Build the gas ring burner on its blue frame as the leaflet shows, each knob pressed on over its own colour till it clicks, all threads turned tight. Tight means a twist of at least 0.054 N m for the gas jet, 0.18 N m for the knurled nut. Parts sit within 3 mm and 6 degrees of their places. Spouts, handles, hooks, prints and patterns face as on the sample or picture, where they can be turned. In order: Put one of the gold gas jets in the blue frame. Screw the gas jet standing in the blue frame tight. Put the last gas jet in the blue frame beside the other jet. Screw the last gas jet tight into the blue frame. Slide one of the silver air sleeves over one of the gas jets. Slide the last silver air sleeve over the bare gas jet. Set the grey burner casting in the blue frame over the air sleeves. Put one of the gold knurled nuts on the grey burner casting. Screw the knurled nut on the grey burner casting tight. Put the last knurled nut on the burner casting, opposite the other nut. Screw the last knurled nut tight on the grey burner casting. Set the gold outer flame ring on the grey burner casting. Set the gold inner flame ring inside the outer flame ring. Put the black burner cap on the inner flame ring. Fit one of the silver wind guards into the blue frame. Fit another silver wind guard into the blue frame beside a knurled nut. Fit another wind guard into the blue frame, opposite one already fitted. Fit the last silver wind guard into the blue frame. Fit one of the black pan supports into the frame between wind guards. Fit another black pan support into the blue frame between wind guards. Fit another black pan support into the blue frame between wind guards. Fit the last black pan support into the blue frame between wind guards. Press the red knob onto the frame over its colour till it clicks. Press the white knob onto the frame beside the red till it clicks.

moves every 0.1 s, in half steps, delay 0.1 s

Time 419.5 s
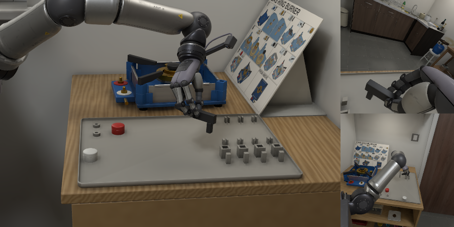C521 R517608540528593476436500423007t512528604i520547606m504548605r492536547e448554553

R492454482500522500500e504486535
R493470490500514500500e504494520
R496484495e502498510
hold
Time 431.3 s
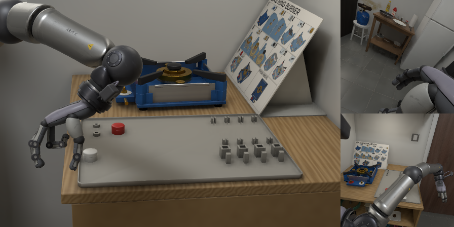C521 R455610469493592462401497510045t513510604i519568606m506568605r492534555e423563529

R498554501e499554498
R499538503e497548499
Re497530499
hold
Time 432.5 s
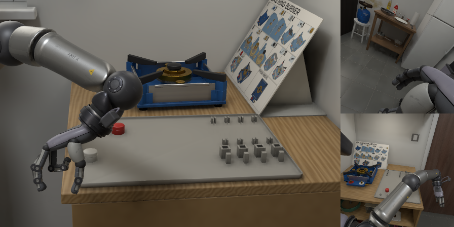C521 R456619470494592462400497509045t513510604i519568606m506568605r492534555e423571530

R540498563504468500500
R551498585506456499500
R558498601509444501500
R558498612509434501500
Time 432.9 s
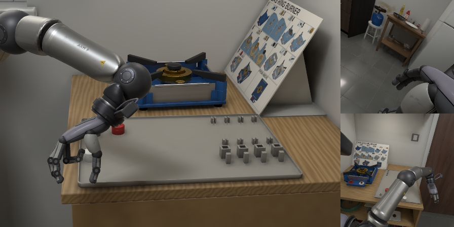C521 R463620480501593464401497490045t513510604i519568606m506568605r492534555e423567536

R557498619510424502500e475448565
R550498622510416504500
R542498624511410506500
R533498623511406506500
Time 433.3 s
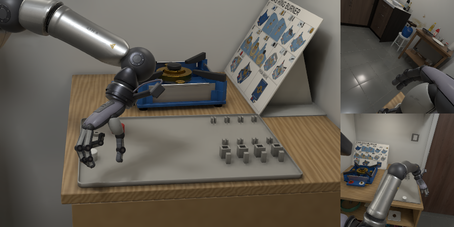C521 R474620503515595474418497442045t513510604i519568606m506568605r492534555e418556550

R525498620510404509500e446450536
R519500616508404509500e442454522
R513500612507402512500e444460511
R507500608505402513500e443464505
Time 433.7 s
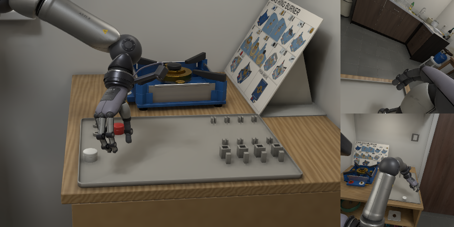C521 R478620523520597490462498408045t513510604i519568606m506568605r492534555e409548555

R502498606504402514500e444468496
R494498605503402512500e445472489
R492498603501400513500e448476481
R488498601499400513500e452482475
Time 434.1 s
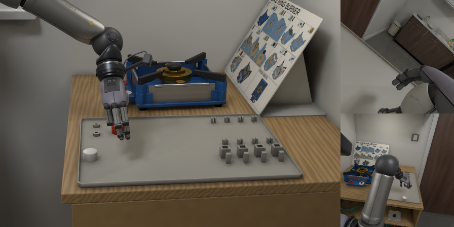C521 R479620539516599500511499401045t513510604i519568606m506568605r492534555e402544555

R483498598497400512500e458488468
R480500596494402511500e463492459
R476500593494402511500e479508424
R478502586491408510500e496524399
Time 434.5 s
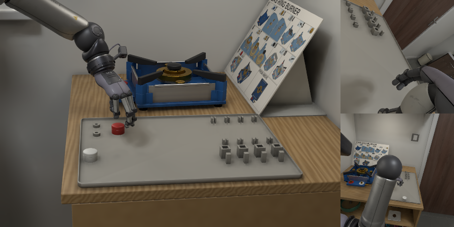C521 R476620555506600504564499423045t513510604i519568606m506568605r492534555e395541550

R478504577492416508500e505532404
R481506562493432503500e505526435
R484508548494448502500
R488506533496466502500
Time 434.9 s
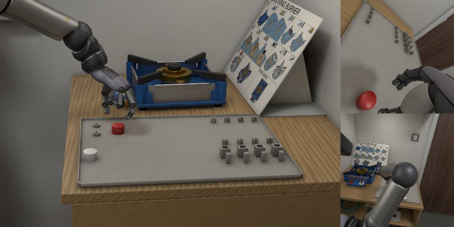C521 R472621568501600501593499464045t513510604i519568606m506568605r492534555e394546535

hold
hold
hold
hold
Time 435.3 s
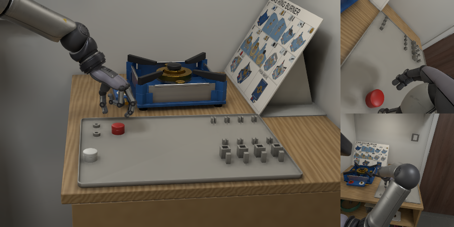C521 R471622570500600500596500471045t513510604i519568606m506568605r492534555e394546534

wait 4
R502512506t500501500
R504526509
R504540509
R503546507
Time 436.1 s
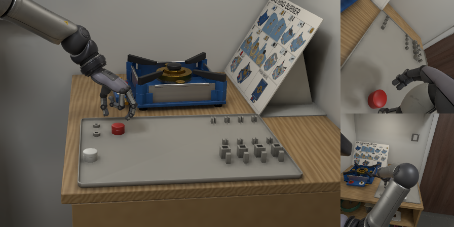C521 R472625571500600500596500471045t513511604i519568606m506568605r492534555e396546536

R501540506
R499532503
R499518503
hold
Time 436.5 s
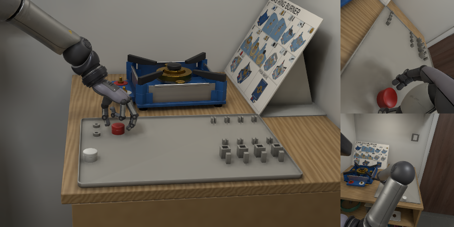C521 R472631571500600500596500471044t513511604i519568606m506568605r492534555e399546538

hold
hold
R498500501t500504500i500496500m500496500
Rt500512500i500488500m500488500
R499502503t500512500i500488500m500488500
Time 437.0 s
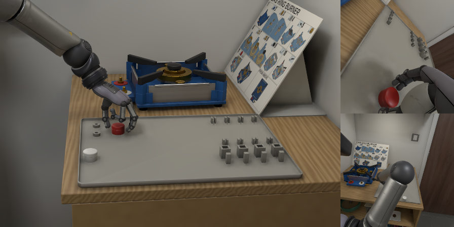C521 R472632571500600500596500471040t513513605i519566606m506566605r492534555e400546539

R501500502t500510500i500493500m500490500
Rt500500499i500497499m499500500
Rt501507498i500495499m500498499r500500499
Rt501514496i499492498m500495498r500500498
Rt502518495i499491497m500493497r500500497
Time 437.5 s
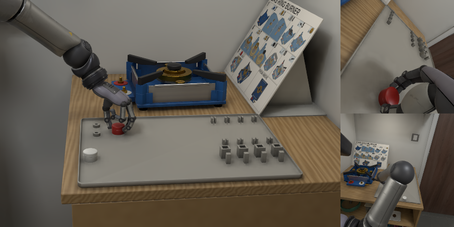C521 R472632571500600500596500471026t513519604i520558606m505558605r492534555e400547539

R499490503
R498476505500498500500t502518495i499490497m499492497r500500498
R496460517500490500500t502517496r500500498e486500482
R495450539500478500500r500500498e487502479
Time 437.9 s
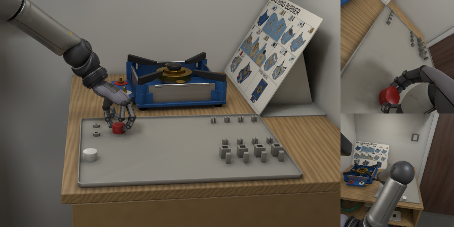C521 R472630571500600500596500472025t513520604i520557605m505558605r492534552e398546538

R495446565500462500500e497504482
R494448594500444500500r500500498e508508488
R494450613500432500500e520514491
R491454623500426500500e533520495
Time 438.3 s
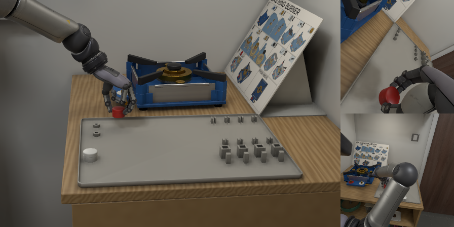C521 R471622583500600500600500495025t513520604i520557605m505557605r492534550e399547535

R491454628500424500500r500501498e543524499
R491456628502422499500
R490464630502422499500
R491476632502420499500
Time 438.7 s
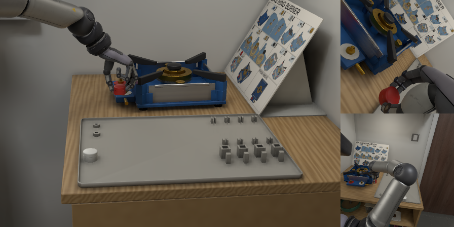C521 R470614604500600500592500538025t513520604i520557605m505557605r492535548e407551536

R490488635500418500500r499501500
R491494637500416500500
R491498637500418500500e586564564
R490498635502418499500
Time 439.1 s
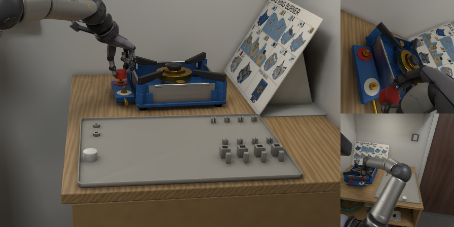C521 R469612626500600499565501576025t513520604i520557605m505557605r491535547e420559545

R490506624503426501500
R491518606503434501500
R492532579502452499500
R495542550502470499500
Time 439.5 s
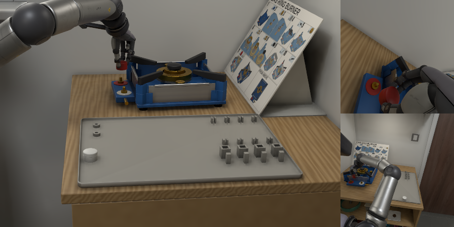C521 R468613646499600500528501596025t513520604i520557605m505557605r491536547e431570558

R497538523
R497524508500494500500
R498510501
hold
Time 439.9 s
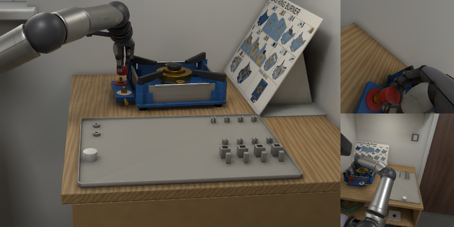C521 R468619650500600500519500598025t513520604i520557605m505557605r491536547e433573561

hold
hold
R494502502
R493504505501500497500
R493504505
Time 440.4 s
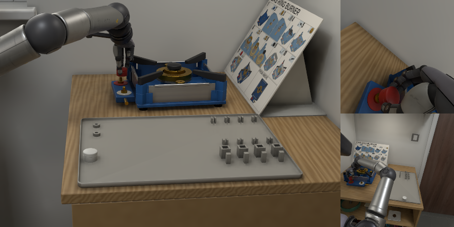C521 R467620651500600500518500598025t513520604i520557605m505557605r491536547e433573561

R495504504
R496506502
R498508501
R498510501
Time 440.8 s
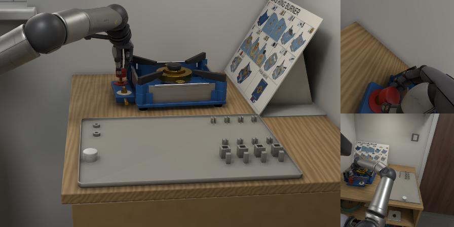C521 R467621651501600500518500598025t513520604i520557605m505557605r491536547e433573561

R498510501
R498512501
R498514501
R498514501
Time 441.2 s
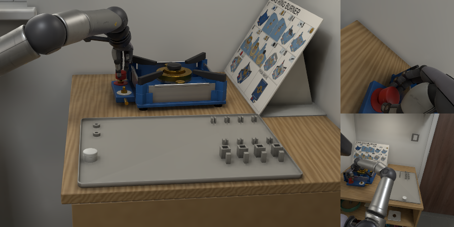C521 R467623651501600500518500598025t513520604i520557605m505557605r491536547e433574561

R498508501
R498506501
hold
hold
Rt501523493i498487497m501491497
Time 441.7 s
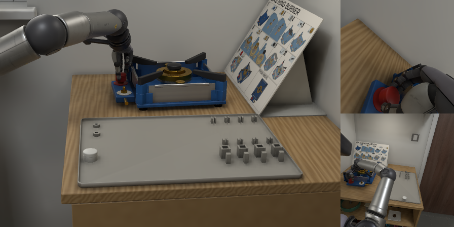C521 R467624651501600500519499598025t513520604i520557605m505557605r491536547e433574561

R498504501t504537483i497479493m500483493
R498508501t507547471i496473488m499477488
R498512501t507547471i496473488
R499518503t508547470i496472487m498476488
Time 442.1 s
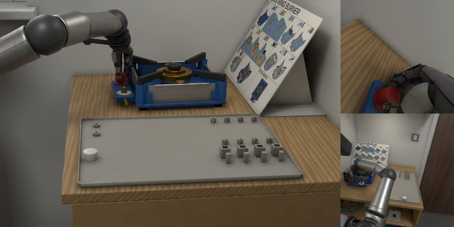C521 R467624651501600501519499598023t512521604i521556605m506557605r491536547e433574560

R499526503i495472487
R499530503r500501499
R501532502
R501532502
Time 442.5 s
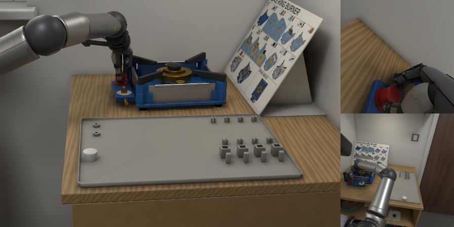C521 R466625651501600502519498598023t512521604i521556605m507557605r491536547e433574560

R501534502
hold
hold
R501522502
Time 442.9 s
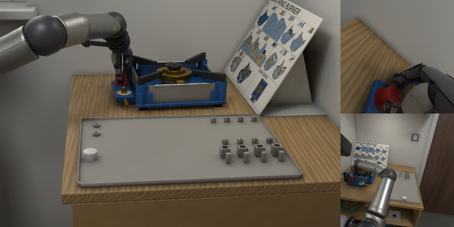C521 R466625651502600502519497598022t511521604i521556605m507557604r491536546e433574560

R501510502e504508500
R501504502
R501502502
R501500502
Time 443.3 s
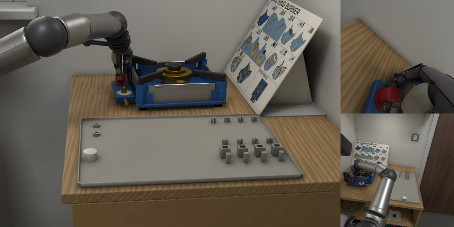C521 R467625651501600501519499598023t511521604i521556605m507557605r491536546e433575560

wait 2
Rt508545473i496475489m497477488
R499498503t506540480i496478492m497480491
R501496502t505533486i498482494m499484494r500501499
R503492501t505526491i499486496m501488496
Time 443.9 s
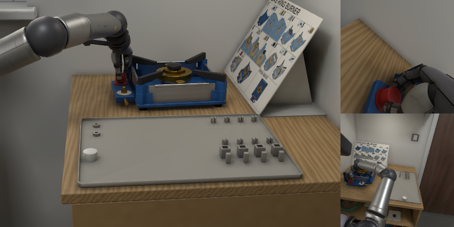C521 R466625651501600501518499598023t510521604i519556605m504557605r491536546e433575560

R501488502t503518495i498490497m500492497
R498484501t501512498i498493499m500496499
Rt501510498i499495499m500497499
Rt501509498i499495499m500498499r500499501
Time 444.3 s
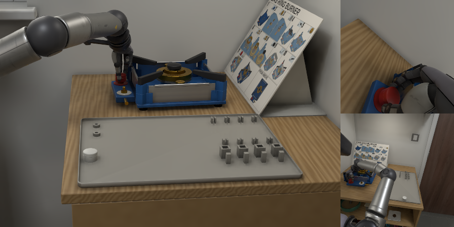C521 R467624651500600500518500598026t511519605i520557606m506557605r491537546e433574560

Rt501507499i499495499r500499502
Rt500506499i499496499m500498500r500499503
Rt500505499r500499503
hold
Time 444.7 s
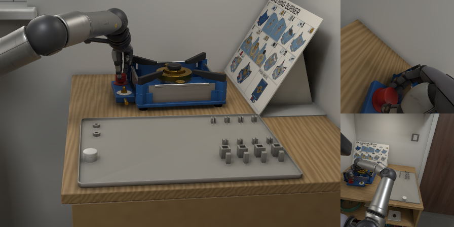C521 R467623651501600500518499598026t511519605i520557606m506558605r491536548e433574560

Rt500502500i500498500m500499500
R498496501t500500501i501500500m500500499r500501498
R500494500t500499500i500502500m500502499
R498496501t500497500i500503500m500503500
R498498501t500496499i499504499m500504500
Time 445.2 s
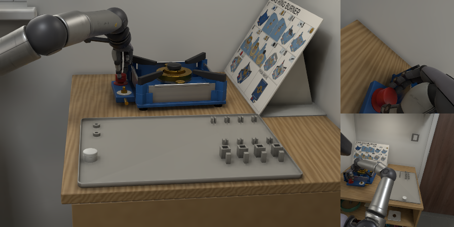C521 R467622651501600500519499598028t511518605i521558606m506559605r491536548e433574560

Rt500493499i499509499m500508500r500499502
Rt501496500m500506500r500498505
Rt501498500i500504500r501498506
Rt501500500m499501500
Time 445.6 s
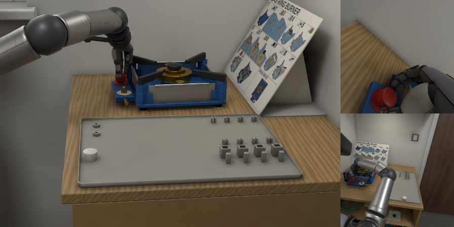C521 R467622651501600500518499598042t512512605i520567605m506566605r491535551e433574560

Rr500500503
Rr500500502
R497500499
hold
hold
